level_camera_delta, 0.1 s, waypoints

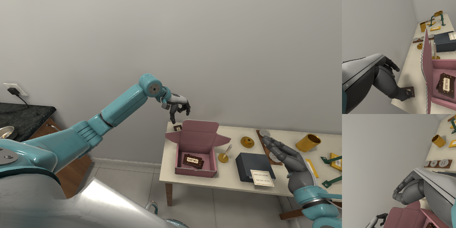R 289 351 221, -61 -13 78, 70 37 61, 0, tips 15 39 123, 17 51 125, 6 44 68. L 45 463 417, 13 98 -17, -79 0 -61, 45, tips 15 -5 125, 15 -88 126, 6 -44 74. Base. Camera 1469, 0 73 69, 100 0 0

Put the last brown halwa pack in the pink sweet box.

R500500500500500500501t500502499i501498499m500500501 L501544528501501500501t500500500i500499500m500500499 B501500500
